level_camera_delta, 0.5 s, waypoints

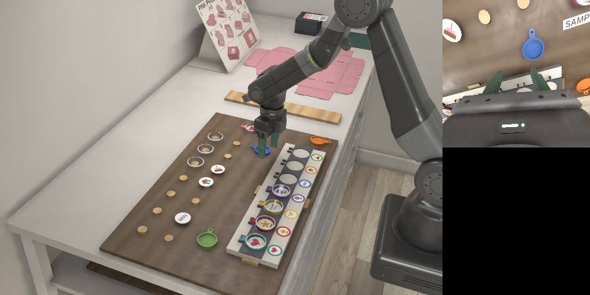R 156 822 1198, 0 100 -1, 58 1 82, 62. Base. Camera 886, 1 56 83, 100 -2 0

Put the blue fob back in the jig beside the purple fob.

R492512559501502499500 B500500500
